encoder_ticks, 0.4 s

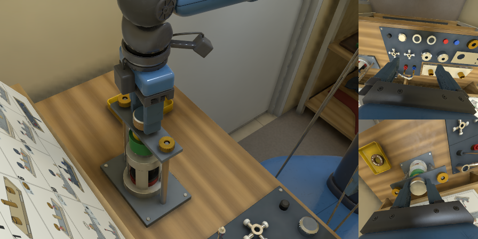R joints -10 48 52 0 -100 14, 685 -108 204, 0 0 -100, 8 100 0, 40. L joints 1 0 123 0 -107 -1, 467 221 185, 28 0 -96, 0 100 0, 94. Torso joints 757. Base. Camera 916 297 703, -41 -54 -73, -84 54 6
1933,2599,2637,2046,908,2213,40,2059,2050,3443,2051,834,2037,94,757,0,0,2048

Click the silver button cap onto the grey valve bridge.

1933,2596,2633,2046,913,2212,29,2059,2050,3443,2051,833,2037,94,757,0,0,2048
